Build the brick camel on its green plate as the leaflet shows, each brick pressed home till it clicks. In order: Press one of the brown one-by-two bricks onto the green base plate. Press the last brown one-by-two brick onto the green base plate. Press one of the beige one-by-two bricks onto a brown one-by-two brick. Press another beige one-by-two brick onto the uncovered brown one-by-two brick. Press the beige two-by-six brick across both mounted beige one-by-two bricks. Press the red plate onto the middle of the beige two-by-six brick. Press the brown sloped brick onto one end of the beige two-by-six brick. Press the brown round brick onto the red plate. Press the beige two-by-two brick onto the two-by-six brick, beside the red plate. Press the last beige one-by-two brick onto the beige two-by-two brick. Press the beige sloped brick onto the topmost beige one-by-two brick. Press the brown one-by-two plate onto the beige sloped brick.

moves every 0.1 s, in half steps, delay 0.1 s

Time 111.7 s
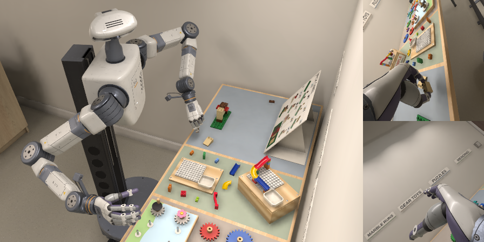C540 R452718416597491521516461409096t515488623i521606624m504606625r487607622l472604602e346737486 L507780577529596504486500599013t515472624i515432625m506457567r491460559l479460553e496702675

L537444531500464500500m500500497l500499498e478474523
L539460532500462500500m500499498r499499499
L540468531500462500500
L541474532500460500500
L543478531501462499500m500499499r500499499l500499499
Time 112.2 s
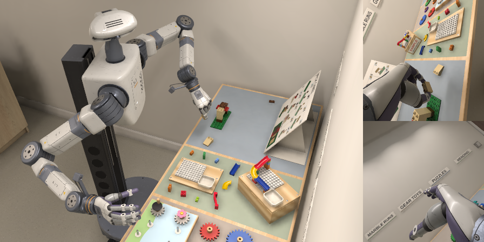C540 R452718416597491521516461409096t515488623i521606624m504606625r487607622l472604602e346737486 L517769586526596513454500589014t515473624i515432625m506456564r490458557l478459551e491698680

L540484531501462499500
L540488531500462500500
L541492532500462500500
L541494532501462499500e507496496
L541498532501462499500e510494493
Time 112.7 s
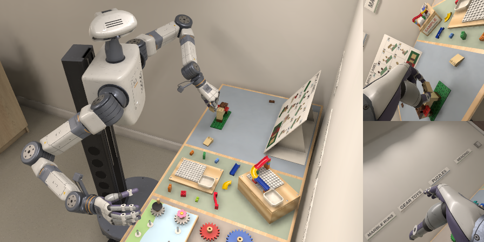C540 R452718416597491521516461409096t515488623i521606624m504606625r487607622l472604602e346737486 L526766594520596521429500570014t515473624i515432625m506455563r490458556l478458551e490697681

L540502531501462499500
L539510529500464500500
L533518526500468500500
L520524517501480499500
L507526507501492499500
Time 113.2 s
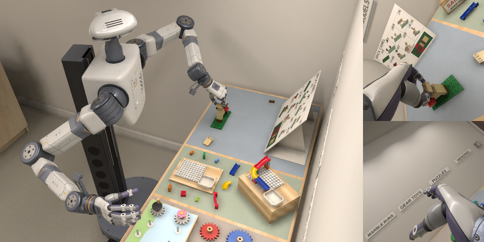C540 R452718416597491521516461409096t515488623i521606624m504606625r487607622l472604602e346737486 L536769602513595527410500543014t515472624i515432625m506455563r490458556l478458551e493699678

L501518501
L500506500
hold
hold
L499502501500500497500
L499504501499502496500
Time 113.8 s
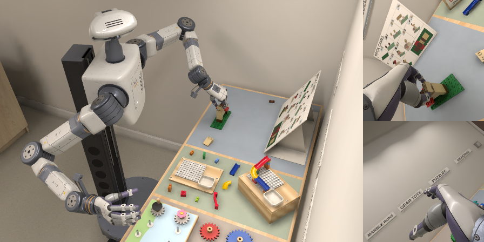C540 R452718416597491521516461409096t515488623i521606624m504606625r487607622l472604602e346737486 L536772602513595527410501543014t515472624i515432625m506455563r490458556l478458551e493700678

hold
L499502501
L500504500
L500506500
L500508500
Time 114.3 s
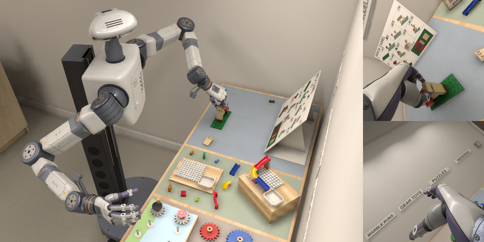C540 R452718416597491521516461409096t515488623i521606624m504606625r487607622l472604602e346737486 L536773602515595526410502544014t515472624i515432625m506455563r490458556l478458551e493701679

L500512500
L500516500
L500518500
L500514500
hold
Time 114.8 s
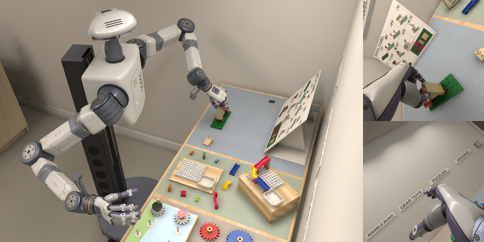C540 R452718416597491521516461409096t515488623i521606624m504606625r487607622l472604602e346737486 L536774602516595526410503544014t514473624i515432625m506455563r490458556l478458551e493702678

hold
L500506503
L500500503t503485497i502515496
L501500501t501495499i501505499
Lt499501500i500499500e503494497
Lt499503500i500497500
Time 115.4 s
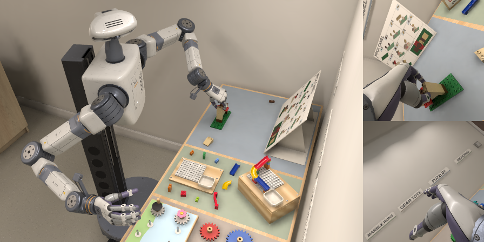C540 R452718416597491521516461409096t515488623i521606624m504606625r487607622l472604602e346737486 L536774602515595526410502544016t514474624i515432625m506455563r490458556l478458551e493701678

L500500500t499505500i500495500
Lt500506500i500495500m500501505r500500503l500502503
Lt501504500i500497500m500501506r500501504l500501503
Lm500500506r500500505l501502506
Lm500500506r500500504l500501503
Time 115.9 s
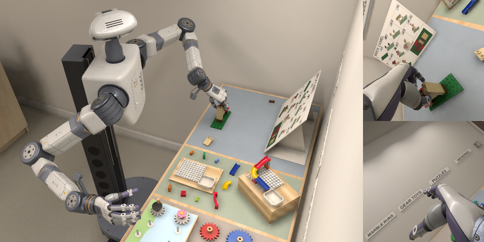C540 R452718416597491521516461409096t515488623i521606624m504606625r487607622l472604602e346737486 L536774602515595526410502544024t514480624i515426625m506456568r490458559l478459553e493701678

Lm500500505r500500504l501502503
L500494500t500503500i500498500m500501504r500500502l501501503
L496476490500502500500m500500502r500500502
L490460476500504500500
L477466444500510500500r500501501l500500501
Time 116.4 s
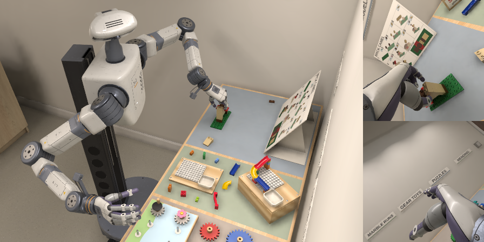C540 R452718416597491521516461409096t515488623i521606624m504606625r487607622l472604602e346737486 L535771601516595526410502544028t515482624i515424625m506457574r490458564l479461559e494699678

L465486413501516501500r500501501e557498441
L461510400501520501500e567508420
L461526400501520501500r500501501e564518414
L462540407501518501500e556530414
L467550417500516503500e543542416
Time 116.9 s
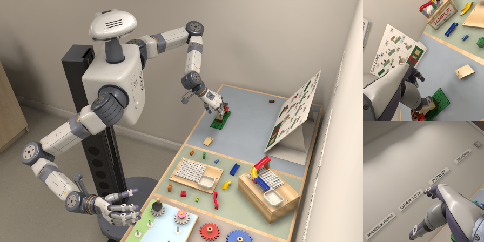C540 R452718416597491521516461409096t515488623i521606624m504606625r487607622l472604602e346737486 L526771578519595525418501557028t514483624i515423625m506456574r490460566l479461559e509703658

L475558437500514503500e528542437
L484560459500510500500e515540456
L490552479
L494542492
L499524499
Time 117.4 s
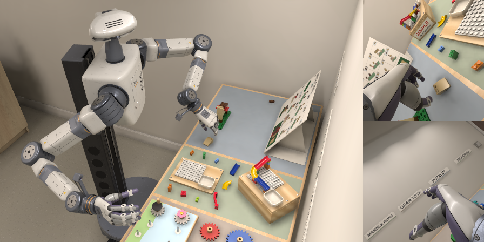C540 R452718416597491521516461409096t515488623i521606624m504606625r487607622l472604602e346737486 L521785565520595524423500564028t515483624i515423625m506456574r490460566l479461559e513713647

hold
hold
hold
L500518500
L500536500t500495500i500505500
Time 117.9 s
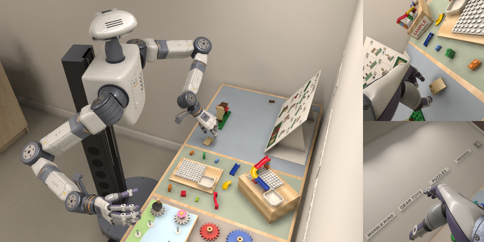C540 R452718416597491521516461409096t515488623i521606624m504606625r487607622l472604602e346737486 L521788565520595523423500564028t515483624i515423625m506456574r490460566l479461559e513714647

L500538500501500501500
L500530500i500505500
L500516500t500496500i500505500
Li500505500
L500500500t500496500i500505500
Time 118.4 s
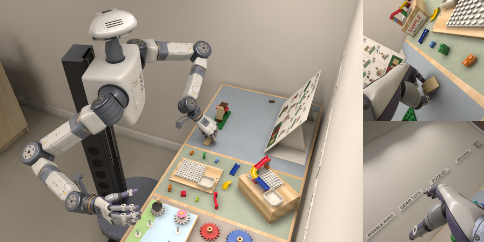C540 R452718416597491521516461409096t515488623i521606624m504606625r487607622l472604602e346737486 L521795565519595524423499564018t515477624i515431625m506456574r490460566l479461559e512718646

Lt500496500i500505500
Lt500497499i500503499
Lt501490498i501510497m500500498r500500498l500499498
Lt502483495i503517494m500500497r500500497l501500497
Lt502481495i503519494m500500497r500500497l501500497
L500496500t502480495m500500497r500500497l501499497e503492500
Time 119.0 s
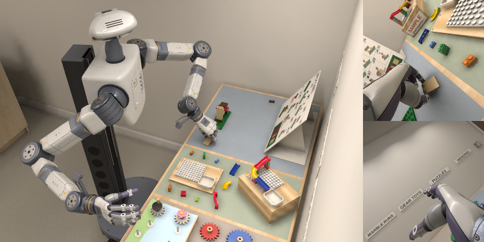C540 R452718416597491521516461409096t515488623i521606624m504606625r487607622l472604602e346737486 L521795565519595524423500564015t515475624i516434625m506456572r490460564l479461557e512718646

L500474500m500500497r500500497l501500498e506478500
L501448501m500500497r500500497l500500498e504468507
L507424513500498500500m500500497r500500497l500500498e500454523
L510408527500494500500e496438538
L519408546500490500500m500500497r500499498l500499498e485436553
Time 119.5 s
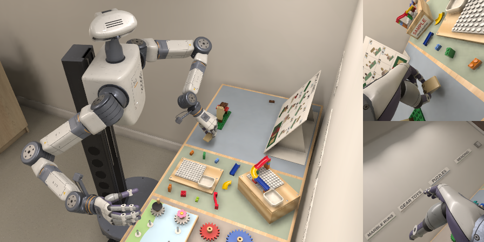C540 R452718416597491521516461409096t515488623i521606624m504606625r487607622l472604602e346737486 L522783567519595524423500564015t515474624i516434625m506456567r490460559l479460553e513708650

L526418562500488500500e471444567
L533434577500484500500m500500497r499499498e458454577
L536448586500482500500e451460578
L538468590501480501500m500499498r500499499l500499499e446472573
L536482586501480501500e447484566
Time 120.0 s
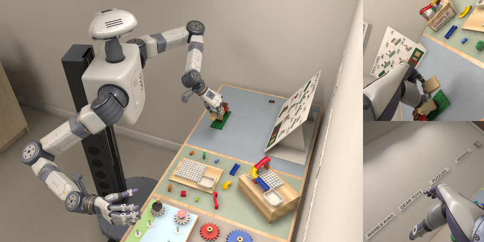C540 R452718416597491521516461409096t515488623i521606624m504606625r487607622l472604602e346738486 L530764586516595526415500552015t515474624i515434625m506456563r490459557l479459552e501697669

L533496575500484500500e453494551
L526510559500488500500r499499499
L516520535501492499500
L507524515
L501516504
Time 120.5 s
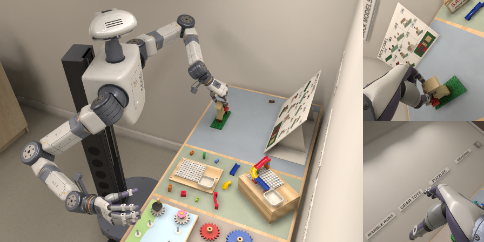C540 R452718416597491521516461409096t515488623i521606624m504606625r487607622l472604602e346737486 L536766601513595528409500542015t515474624i515434625m506455562r490458556l478459551e494697678

L500506500
hold
hold
L500502500501498501500
L500506500
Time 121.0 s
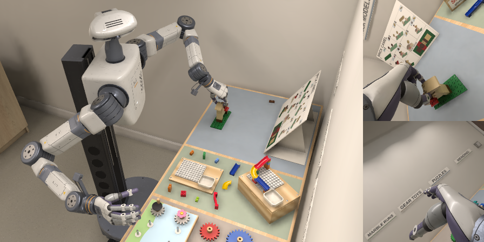C540 R452718416597491521516461409096t515488623i521606624m504606625r487607622l472604602e346737486 L536767602513595529409499542015t515474624i515434625m506455562r490458556l478459551e494698677

L500506500
L500506500
L500508500
L500512500
L500516500
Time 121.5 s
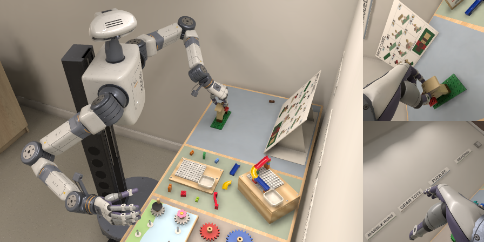C540 R452718416597491521516461409096t515488623i521606624m504606625r487607622l472604602e346737486 L536769601512595529409499541015t515474624i515434625m506455562r490458556l478459551e494699677

L500520500
L499516501499500501500
hold
hold
L500506503
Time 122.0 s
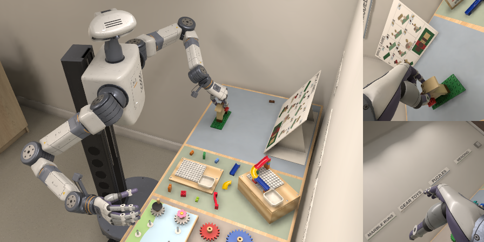C540 R452718416597491521516461409096t515488623i521606624m504606625r487607622l472604602e346737486 L536770601513595528409500541015t513474624i515434625m506455562r490458556l478459551e494699677

L500500503t503486496i502514496r500499500
L501500501t501495499i501505499r500499500
L500500500t499501500i500499500r500501500
Lt499503500i500497500r500501500
Lt499505500i500495500
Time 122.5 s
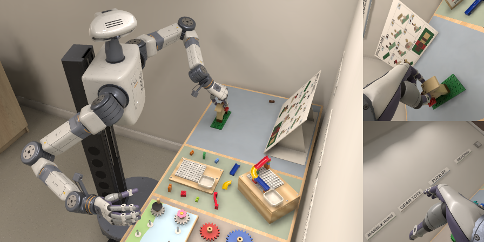C540 R452718416597491521516461409096t515488623i521606624m504606625r487607622l472604602e346737486 L536770601512595528409499541018t514476624i515431625m506455562r490458556l478459551e494699677

Lt500505500i500494500m500501505r500500503l500500503
Lt501503500i500496500m500501506r500501504l500501503
Lm500500506r500501507l501502506
Lt501500500m500500506
L500498500m500500505r500501504l500500503
